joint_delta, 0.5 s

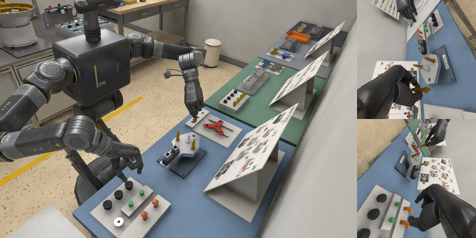R joints 65 68 -49 110 91 -63 -46, 490 -276 997, 41 -11 -91, 26 96 0, 22, tips 15 21 124, 15 73 125, 6 44 74, -10 41 66, -21 39 60. L joints 80 45 -64 118 65 -73 0, 485 112 1007, 35 18 -92, -45 89 0, 1, tips 15 -35 124, 16 -57 125, 7 -45 63, -10 -42 56, -22 -42 51. Torso joints 269. Base. Camera 847 -593 1613, -42 66 -63, 81 58 7

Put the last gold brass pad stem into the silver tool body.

R500501500501501501500501t500499499i500500500m500500500r500500500l500500500 L483417466436425513524499t502489497i502510497m500500500r500500500l500500500 B500500500
